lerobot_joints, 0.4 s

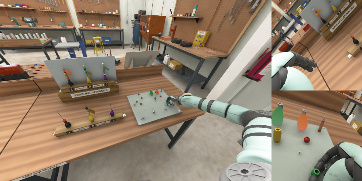R joints 33 80 -48 84 71 -27 72, 543 -479 -3, 21 36 -91, 87 -50 0, 4, tips 15 26 90, 15 50 91, 5 37 58. L joints -35 84 80 132 130 -105 64, 307 400 318, 0 0 -100, -100 0 0, 81, tips 13 10 103, 18 -89 104, 3 -90 105. Torso joints 227. Base. Head -20 32. Camera 152 -31 550, 72 -29 -63, -34 -94 5
{"right_j1.pos": 32.7, "right_j2.pos": 80.5, "right_j3.pos": -48.1, "right_j4.pos": 84.3, "right_j5.pos": 70.6, "right_j6.pos": -26.5, "right_j7.pos": 71.5, "right_grip.pos": 6, "right_thumb_x.pos": 14.7, "right_thumb_y.pos": 26.2, "right_thumb_z.pos": 89.9, "right_index_x.pos": 15.1, "right_index_y.pos": 49.9, "right_index_z.pos": 91.4, "right_middle_x.pos": 5.4, "right_middle_y.pos": 36.6, "right_middle_z.pos": 58.4, "left_j1.pos": -35.3, "left_j2.pos": 83.9, "left_j3.pos": 80.2, "left_j4.pos": 132.3, "left_j5.pos": 130.4, "left_j6.pos": -104.6, "left_j7.pos": 64.2, "left_grip.pos": 100, "left_thumb_x.pos": 12.7, "left_thumb_y.pos": 10.3, "left_thumb_z.pos": 103.3, "left_index_x.pos": 17.8, "left_index_y.pos": -89.0, "left_index_z.pos": 104.3, "left_middle_x.pos": 3.5, "left_middle_y.pos": -89.5, "left_middle_z.pos": 105.3, "t1.pos": 227.4, "forward.pos": 0.0, "left.pos": 0.0, "turn_left.pos": 0.0, "pan.pos": -20.2, "tilt.pos": 31.6}

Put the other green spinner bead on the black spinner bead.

{"right_j1.pos": 33.1, "right_j2.pos": 82.4, "right_j3.pos": -47.6, "right_j4.pos": 86.2, "right_j5.pos": 72.1, "right_j6.pos": -27.8, "right_j7.pos": 72.1, "right_grip.pos": 2, "right_thumb_x.pos": 14.7, "right_thumb_y.pos": 27.3, "right_thumb_z.pos": 89.5, "right_index_x.pos": 15.0, "right_index_y.pos": 48.4, "right_index_z.pos": 90.8, "right_middle_x.pos": 5.4, "right_middle_y.pos": 36.5, "right_middle_z.pos": 57.5, "left_j1.pos": -35.3, "left_j2.pos": 83.8, "left_j3.pos": 80.2, "left_j4.pos": 132.4, "left_j5.pos": 130.4, "left_j6.pos": -104.6, "left_j7.pos": 64.2, "left_grip.pos": 100, "left_thumb_x.pos": 12.7, "left_thumb_y.pos": 10.3, "left_thumb_z.pos": 103.3, "left_index_x.pos": 17.8, "left_index_y.pos": -89.0, "left_index_z.pos": 104.3, "left_middle_x.pos": 3.5, "left_middle_y.pos": -89.5, "left_middle_z.pos": 105.3, "t1.pos": 227.4, "forward.pos": -0.1, "left.pos": 0.0, "turn_left.pos": 0.0, "pan.pos": -20.2, "tilt.pos": 31.6}
